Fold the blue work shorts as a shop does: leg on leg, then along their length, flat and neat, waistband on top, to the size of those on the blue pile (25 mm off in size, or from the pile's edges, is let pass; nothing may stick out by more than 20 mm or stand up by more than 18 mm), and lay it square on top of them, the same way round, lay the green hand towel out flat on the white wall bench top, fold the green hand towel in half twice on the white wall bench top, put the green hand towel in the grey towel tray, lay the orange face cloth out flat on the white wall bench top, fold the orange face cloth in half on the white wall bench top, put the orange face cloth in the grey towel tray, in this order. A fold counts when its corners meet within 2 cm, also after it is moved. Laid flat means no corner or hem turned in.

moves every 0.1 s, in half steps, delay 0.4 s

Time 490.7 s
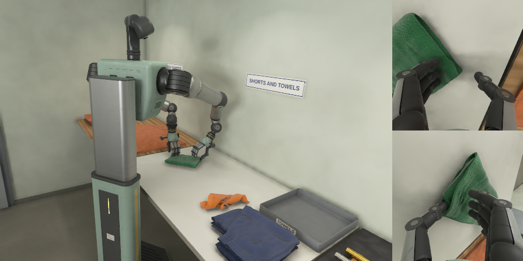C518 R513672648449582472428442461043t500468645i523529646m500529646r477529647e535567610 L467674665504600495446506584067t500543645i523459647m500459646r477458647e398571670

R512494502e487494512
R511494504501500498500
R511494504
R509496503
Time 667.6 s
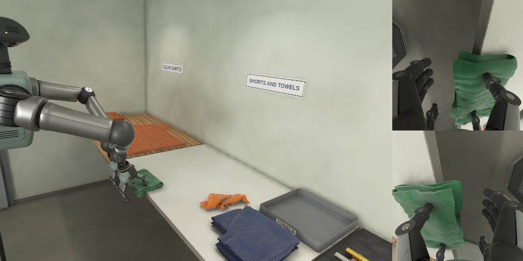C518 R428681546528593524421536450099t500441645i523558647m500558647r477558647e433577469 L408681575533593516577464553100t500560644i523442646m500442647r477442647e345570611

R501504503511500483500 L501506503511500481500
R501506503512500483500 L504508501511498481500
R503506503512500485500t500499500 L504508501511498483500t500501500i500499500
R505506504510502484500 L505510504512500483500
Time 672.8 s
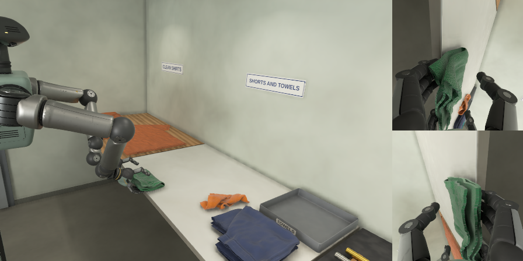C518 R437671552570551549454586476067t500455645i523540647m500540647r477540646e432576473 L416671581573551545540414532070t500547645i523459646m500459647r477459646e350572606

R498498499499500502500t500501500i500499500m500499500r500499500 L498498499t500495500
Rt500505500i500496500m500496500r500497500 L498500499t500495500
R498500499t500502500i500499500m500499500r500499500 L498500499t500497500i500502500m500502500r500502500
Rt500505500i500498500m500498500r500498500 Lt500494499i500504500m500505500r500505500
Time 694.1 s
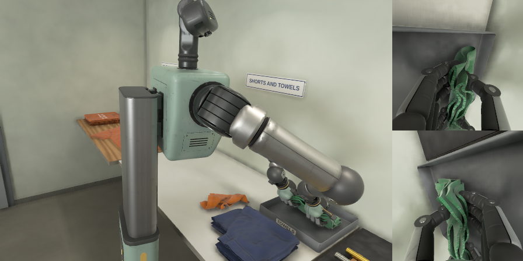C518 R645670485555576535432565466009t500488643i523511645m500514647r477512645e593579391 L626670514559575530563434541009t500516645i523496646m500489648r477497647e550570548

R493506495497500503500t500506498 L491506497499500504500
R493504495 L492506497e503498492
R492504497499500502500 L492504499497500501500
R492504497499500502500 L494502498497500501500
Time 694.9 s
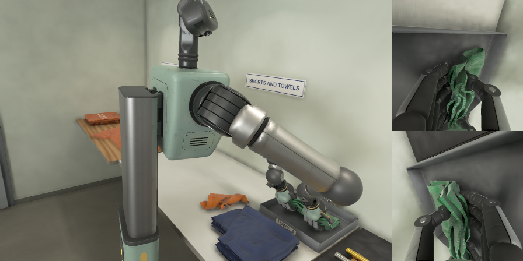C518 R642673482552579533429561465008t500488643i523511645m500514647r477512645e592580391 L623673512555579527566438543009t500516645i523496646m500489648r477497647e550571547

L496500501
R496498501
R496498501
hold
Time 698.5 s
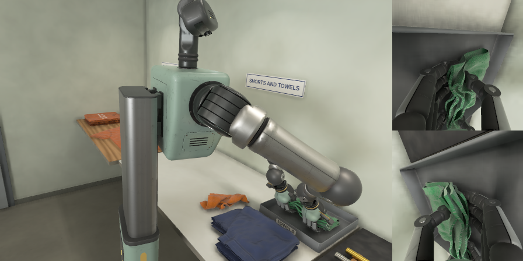C518 R641675481548583530426556463012t500486643i523513646m500516647r477514646e592580391 L622675511551582525570443544010t500515645i523493647m500487648r477493647e549572546

R494496498493500512500t500495500i500504500m500504500r500504500 L492496497493500512500t500505499i500496499m500496498r500496500
R494498498494500511500t500499500i500502500m500501500r500502500 L494496498494500511500t500503499i500499500m500498499r500500501
R494498498495500509500t500497500i500504500m500504500r500505500 L494498498495500509500t500506499i500497500m500495499r500497500
R492496499495500509500t500499500i500501500m500501500r500501500 L494498498495500509500i500498500m500497500r500498500
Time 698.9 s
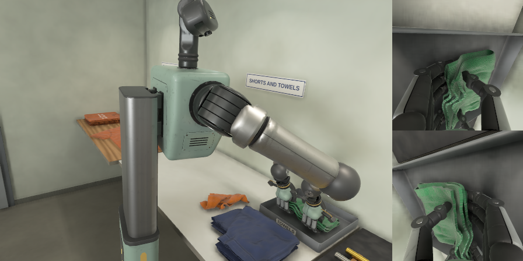C518 R639675481537590525420544458024t500478645i523519647m500520646r477520647e593579395 L621675510540590518576456547014t500516645i523484647m500484647r477484646e550571547

R492498497495500509500t500496500i500504500m500504500r500504500 L494498498495500507500t500507500i500495500m500495501r500495500
R494498498495500507500t500499500i500501500m500501500r500501500 L492498497495500507500t500502500i500497500m500498501r500497500
R494498498496500505500t500496500i500504500m500504500r500504500 L492498499495500507500t500504500i500495500m500495501r500494500
R492496497496498505500t500499500i500501500m500501500r500501500 L492498497496502505500t500501500i500497500m500497500r500497500
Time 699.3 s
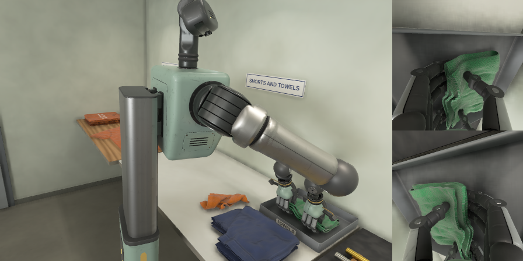C518 R638675480529593521417536457030t500475645i523523647m500523647r477523647e594578399 L620675510533593514579464549023t500521645i523481646m500481645r477482647e550570547

R492496497498498506500t500496500i500504500m500504500r500504500 L494498498496502505500t500505500i500495500m500494500r500494500
R494498498498500506500t500500499i500501500m500501500r500501500 L494496498t500502500i500498500m500498500r500498500
R494498498496500505500t500496500i500504500m500504500r500504500 L494496498499500504500t500505500i500495500m500496500r500496500
R492498497496500505500t500499500i500501500m500501500r500501500 L492498497498500506500t500502500i500498500m500499500r500498500
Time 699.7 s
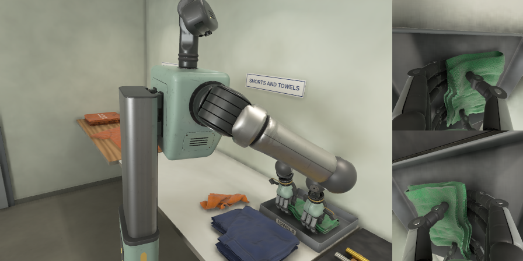C518 R637675479524595518416530455036t500472645i523526647m500526647r477526647e595577402 L619675509528595511581470550032t500526645i523477646m500477646r477477647e550570546

R492498497t500496500i500504500m500504500r500504500 L492498497t500505500i500495500m500495500r500495500
R492498497499500504500t500499500i500501500m500501500r500501500 L492498497497500503500t500502500i500498500m500498500r500498500
Rt500496500i500504500m500504500r500504500 Lt500504500i500496500m500495500r500496500
R494496500499500502500t500493500i500507500m500507500r500506500 L494498500499500502500t500507500i500493500m500493500r500494500
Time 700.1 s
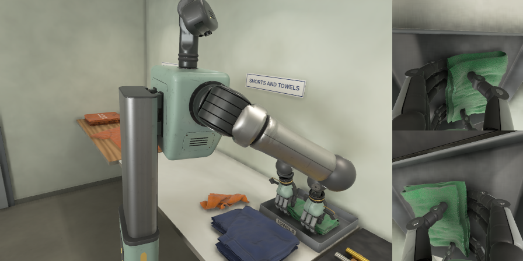C518 R636675479520597516415525454041t500470645i523529647m500529647r477529647e595576404 L618675508524597509583475550040t500530645i523472647m500472646r477472647e551570546

R494498498497500501500t500490500i500510500m500510500r500509500 L494498500499500502500t500510500i500490500m500490500r500490500
R494498498497500501500t500489500i500511500m500511500r500510500 L494498498499500504500t500511500i500489500m500490500r500489500
hold
Rm500504500 L496498499i500496500m500496500
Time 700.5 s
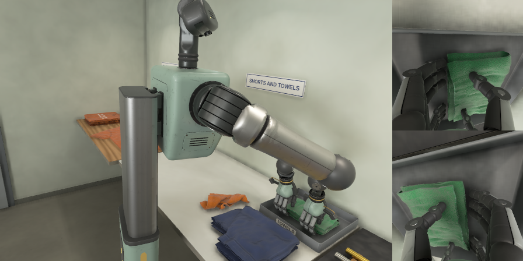C518 R635675478518597515414523454046t500467645i523531647m500531647r477532647e595576404 L617675508523597507583477550046t500533645i523469647m500469646r477469647e550570546

hold
hold
R498496499 L497496501
R498494499 L496492501
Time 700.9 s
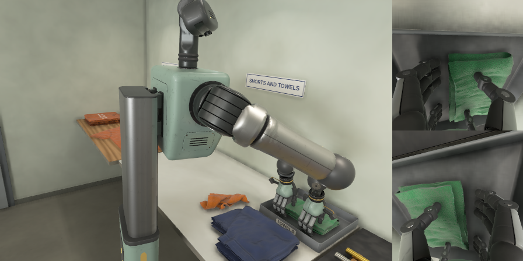C518 R634675478517598514414522454067t500457645i523542647m500542647r477541647e595576405 L616675508521598507584479551067t500543645i523458647m500459647r477458647e551570546

R498490499 L495484502
R496486499501500498500 L492478504
R496482499503500497500 L490470503
R496480501503500497500t500501500i500499500m500498500r500499500 L488464504
R494476500503500497500t500505500i500495500m500495500r500495500 L484458503
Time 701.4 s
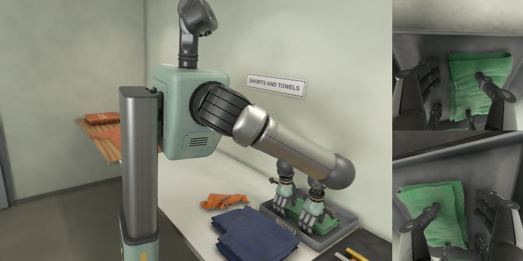C518 R634675478517598514414522454069t500456645i523543647m500543647r477542647e595576404 L616674507521598507584479550069t500544645i523457647m500458647r477457647e551569546

R494472498502500494500t500508500i500492500m500492500r500492500 L481456506
R494470498502500494500t500511500i500489500m500489500r500489500 L478456507
R492470499504500495500t500502500i500499500m500499500r500499500 L475458510
R490472498504500495500t500507499i500497499m500497499r500497499 L471462509
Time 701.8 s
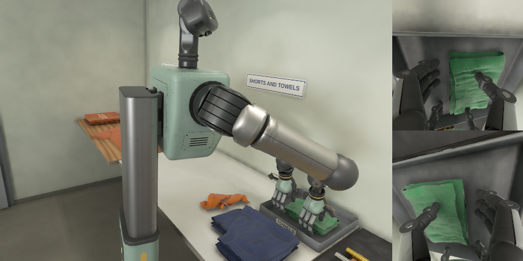C518 R634671478519597516414524454068t500456645i523543647m500542647r477542647e596575401 L614667508521598507584478550069t500544645i523457647m500458647r477457647e550565551

R488474498505500493500t500502500i500497500m500498500r500497500 L469466510501498498500
R491480497505500493500t500501500i500499500m500499500r500499500 L468468512e490480528
R489486496505500493500t500505499i500497500m500497500r500497500e502494484 L466468513501498498500
R488488498505500491500t500502500m500499500 L463472514
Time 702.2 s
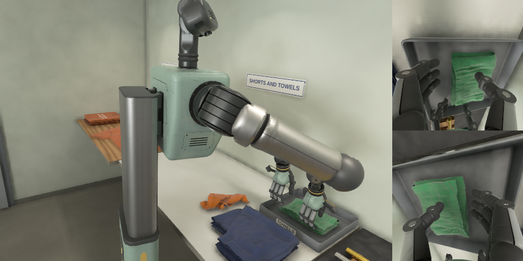C518 R633665478522596518415528455052t500464645i523534647m500534647r477534647e596573397 L610659510521598507584478550069t500544645i523457647m500458647r477457647e549562556

R487488500507500488500t500503500 L462472516501498498500e489472526
R484490496507500488500t500506499i500496499m500496499r500496499 L458472517e491460524
R482490496507500488500t500500501i500499500m500499500r500499500 L458472517501500498500e489460526
R482490496506500489500t500499500m500499500 L455474518e487460525
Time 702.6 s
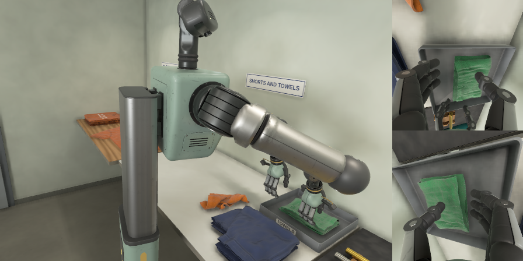C518 R632661477527594521417534456049t500466645i523533647m500533647r477532647e596572392 L603652512523597508583477551069t500544645i523457647m500458647r477457647e546558563

R482490498506498489500r500501500 L453476519500498500500e484466526
R480492497507498488500r500501500 L449476522503498499500e482472527
R477492498509500488500 L448478521e482466527
R475492497509500488500 L448478521501498498500e477468528
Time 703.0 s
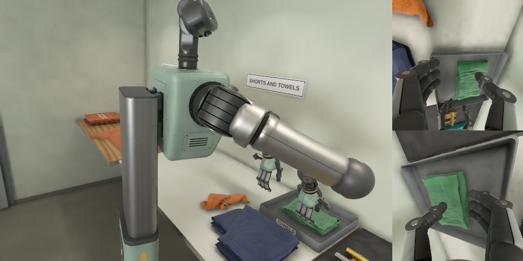C518 R629659476536590525420543458042t500470645i523530646m500530646r477529646e595572386 L595646516524597508582475552069t500544645i523457647m500458647r477457647e543551569

R476492496507500488500 L444482525e470480530
R474494497507500488500 L442484526e469480531
R473494499507500488500 L441484528501500498500e471466528
R472496496506500489500 L439488527503498499500e470472523
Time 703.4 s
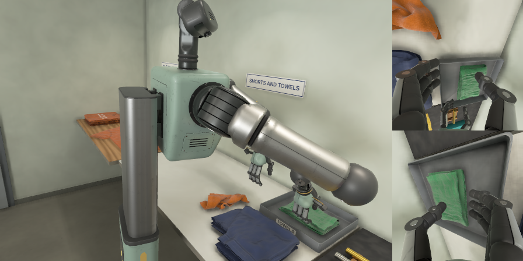C518 R625657476544585530425553460045t500468645i523531647m500530646r477530646e592573379 L584640521525596510581473552069t500544645i523457647m500458647r477457647e538541577

R474494497506500489500 L438488524
R476496496506500489500 L442492524
R476498496506500489500 L447494523501500498500
R477498498505500491500 L452496521
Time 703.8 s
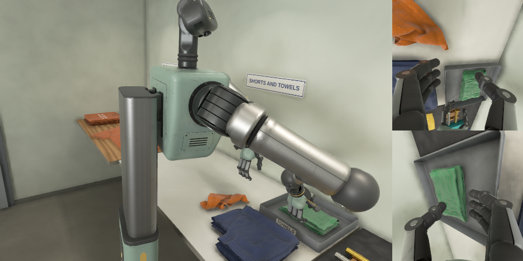C518 R620656476550580534429560463045t500468645i523531647m500530646r477530646e590574376 L573637526526596510580472553069t500544645i523457647m500458647r477457647e532537582

R479498499505500493500 L457496519501498498500
R486498497504500495500 L467498514
R488500498504500495500 L475498510
R492500497 L483498507
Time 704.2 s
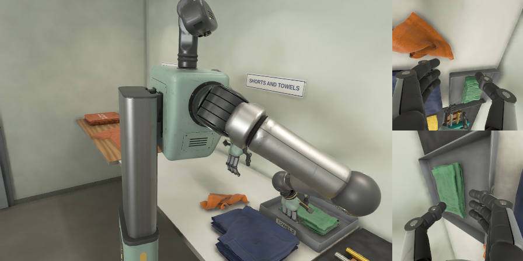C518 R615655475556574537434567466045t500468645i523531647m500530646r477530646e589574372 L560635532527596511580471553069t500544645i523457647m500458647r477457647e524536588

R494498498 L489500502
R496498499 L494500500
hold
L498498499
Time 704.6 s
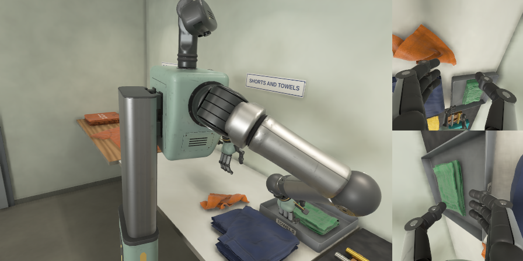C518 R611655474560570539437571468045t500468645i523531647m500530646r477530646e589574372 L553635536528595512579470554069t500544645i523457647m500458647r477457647e517536592

hold
Rt500498500i500502500m500502500r500502500 Lt500498500i500502500m500502500r500502500
R498494499t500495500i500505500m500505500r500505500 L501498498t500496500i500505500m500504500r500505500
R498488499 L506498496500504500500i500502500m500502500r500502500
R498476499 L512498490501506498500t500499500
R496464499 L518496485499510497500t500499500i500501500m500501500r500501500
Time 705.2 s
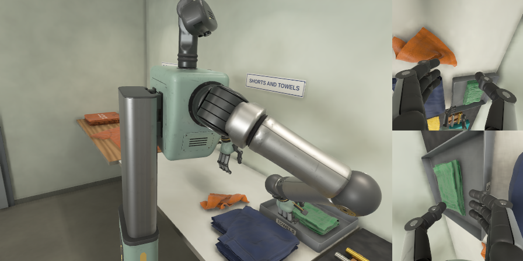C518 R611655474560570539437571468045t500468645i523531647m500531646r477530646e589574372 L552635536528595512579470554069t500544645i523458647m500458647r477457647e517536592

R498454499 L526494482497512497500t500495500i500503500m500503500r500503500
R498448499 L533494478497516497500t500499500i500501500m500501500r500501500
R498446499503498503500 L541496474498518495500t500497500i500501500m500502500r500501500e515496493
R498450499505498510500 L544494471498520495500t500501500
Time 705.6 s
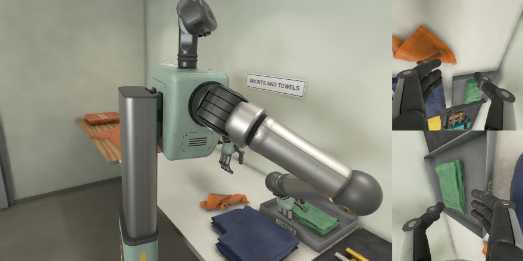C518 R611650474560570539437571468054t500464645i523535647m500535646r477535646e589573370 L555635534529595510581470550064t500541645i523460647m500460647r477460647e518536592

R501454496506498519500 L547492470498522495500
R503456492508498526500 L547494470498522495500t500501500
R503460492507498528500 L546494472498522495500
R503462491506496530500 L545494470496522494500
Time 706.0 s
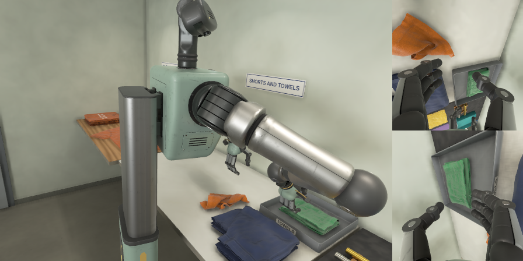C518 R611640475558571541436570468054t500463645i523535647m500535646r477535646e588571368 L562634530532594505585469542060t500539645i523462647m500462647r477461647e520536591

R504462489508496531500 L547494470496522494500
R502464488509498529500 L546494472498520495500
R504466489509496529500 L547492470498522495500
R505472487509496529500 L545492470495522496500
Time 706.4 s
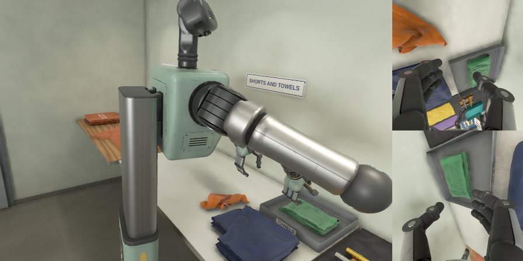C518 R612630473541579547423557471054t500463645i523535647m500535646r477535646e589565364 L575633522536593496590466526060t500540645i523462647m500462647r477461647e523537588

R505472487509498529500 L544494471495520496500
R503476486509496529500 L546494472496520494500e520498486
R504478484511496529500 L546494472496522494500
R506482483509496529500 L544492473498522495500
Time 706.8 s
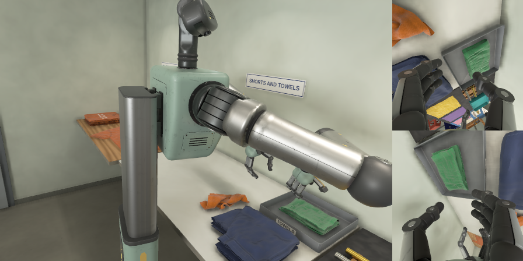C518 R612624471524582552414543472054t500463645i523535647m500535646r477535646e588560360 L584632516538592489592464513060t500540645i523462647m500462647r477461647e526537587

R506488483508496526500 L539494476498518495500
R505490485509498522500 L536494477498516495500
R502494488506498519500 L528496482497514497500
R502498490503498514500 L520496486497510497500
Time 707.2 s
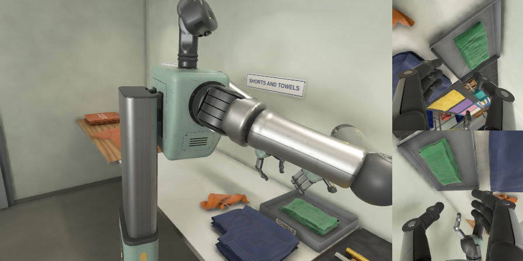C518 R614619467502581559407523472054t500463645i523535647m500535646r477535646e586556356 L596631509538590479592461497060t500540645i523462647m500462647r477461647e531537583

R499498496503498510500 L513496492499506497500
R497498497502500505500 L507496498501504498500
L503498499
R497498501500500500500
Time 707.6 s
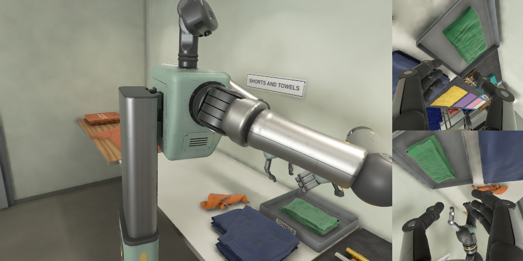C518 R615618464489577563405510471054t500463645i523535647m500535646r477535646e585556355 L603630504538589473590458489060t500540645i523462647m500462647r477461647e534538580

R497498501
hold
hold
hold
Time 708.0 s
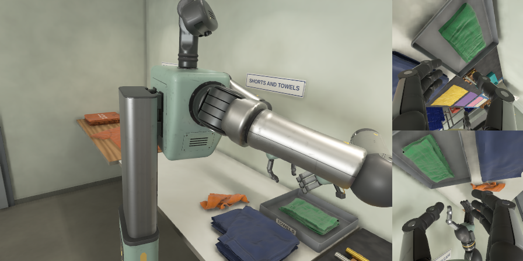C518 R615618464487576564405508471054t500463645i523535647m500535646r477535646e585556354 L604630504538588473590458487060t500540645i523462647m500462647r477461647e535538579

hold
R495498502
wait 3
B498502500
B492506501
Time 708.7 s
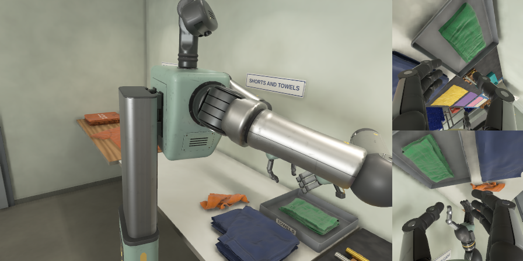C518 R614618464487576564405508471054t500463645i523535647m500535646r477535646e585556355 L604630504538588473590457487060t500540645i523462647m500462647r477461647e535538579

B484512503
B475518504
R488494504 B467523505
B459528506
L493496502 B455532506
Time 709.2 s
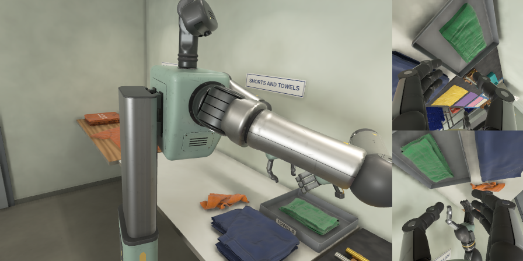C518 R614618464487576564405508471054t500463645i523535647m500535646r477535646e584556355 L604630504538589473590458487060t500540645i523462647m500462647r477461647e533538580

B450535507
B448537507
B447538508
B447538508
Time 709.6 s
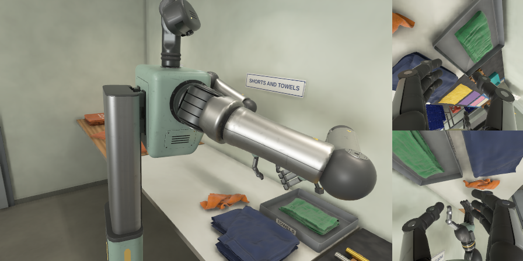C518 R593618472486576564405508469054t500463645i523535647m500535646r477535646e563556363 L582630511539588474590457489060t500540645i523462647m500462647r477461647e508538587

B447537508
B450535507
B454533507
B459529506
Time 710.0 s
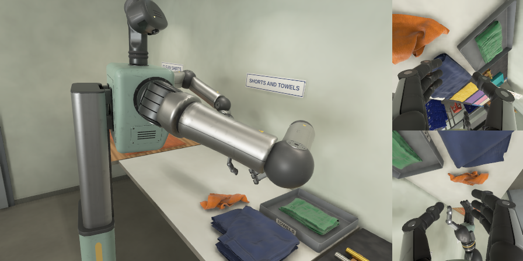C518 R569618480485576563406508468054t500463645i523535647m500535646r477535646e544556370 L557630520539588474590457490060t500540645i523462647m500462647r477461647e485538593

B464525505
B473519504
B481514503
B489508502
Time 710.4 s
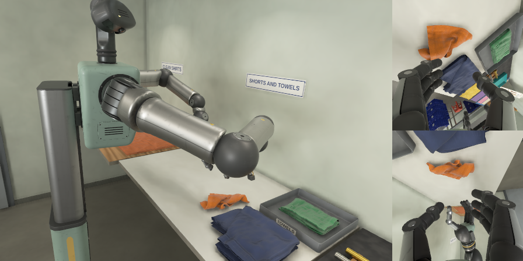C518 R541617489483576563407508465054t500463645i523535647m500535646r477535646e520556378 L529630528540588475590457492060t500540645i523462647m500462647r477461647e456538599

hold
R503500497
hold
hold
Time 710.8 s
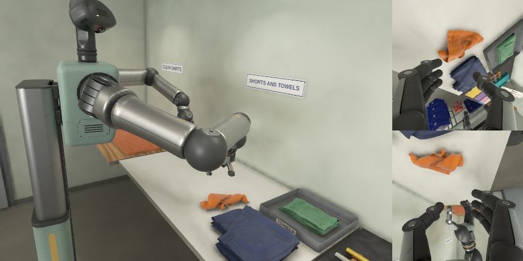C518 R526617494483576563407508464054t500463645i523535647m500535646r477535646e505556383 L512630533540588476590457494060t500540645i523462647m500462647r477461647e439538603

hold
hold
hold
hold
